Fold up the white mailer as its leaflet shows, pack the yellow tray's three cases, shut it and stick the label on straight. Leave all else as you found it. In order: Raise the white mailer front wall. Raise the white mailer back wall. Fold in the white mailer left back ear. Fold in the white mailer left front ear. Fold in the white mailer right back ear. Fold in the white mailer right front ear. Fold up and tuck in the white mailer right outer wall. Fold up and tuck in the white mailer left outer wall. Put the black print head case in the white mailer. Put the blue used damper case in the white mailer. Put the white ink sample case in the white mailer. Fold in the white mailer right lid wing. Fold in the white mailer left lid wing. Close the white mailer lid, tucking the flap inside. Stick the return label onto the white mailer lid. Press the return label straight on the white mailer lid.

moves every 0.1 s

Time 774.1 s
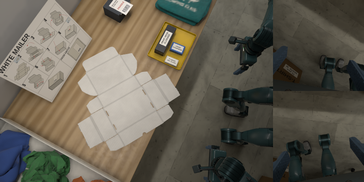C575 R614713341500600500515500599110e653671404 L573716228499600500514501599110e633673185

hold
R500499500 L500499500
R500495500e500495500 L500495500e500494500
R500489500e500488500 L500488500e500488500
R500483500e500482500 L500483500e500483500
R500478500e500479500 L500479500e500480500
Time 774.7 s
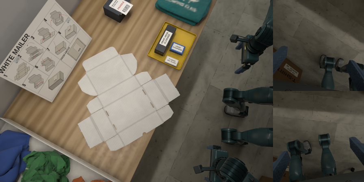C575 R614709341500600500515501599110e653667404 L573711228499600500514501599110e633669185

R500474500e500477499 L500475500e500477501
R500475500e500478499 L500475500e500478501
R500478500e500480500 L500478500e500480500
R500479500e500480500 L500479500e500480500
R500481500e500480500 L500480500e500480500
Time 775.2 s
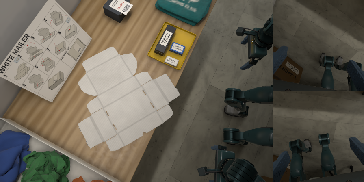C575 R614696341500600499515501599110e653655403 L573699228499600500514501599110e633658185

R500480500e500480500 L500480500e500480500
R500480500e500480500 L500481500e500480500
R500481500e500480500 L500481500e500480500
R500480500e500480500 L500480500e500480500
R500480500e500480500 L500480500e500480500
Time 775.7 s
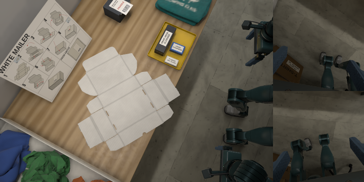C575 R614686341500600500515500599110e653645403 L573688228499600500514501599110e633647186

R500481500e500480500 L500481500e500480500
R500481500e500480500 L500480500e500480500
R500480500e500480500 L500480500e500480500
R500479500e500480500 L500479500e500480500
R500480500e500481500 L500481500e500481500
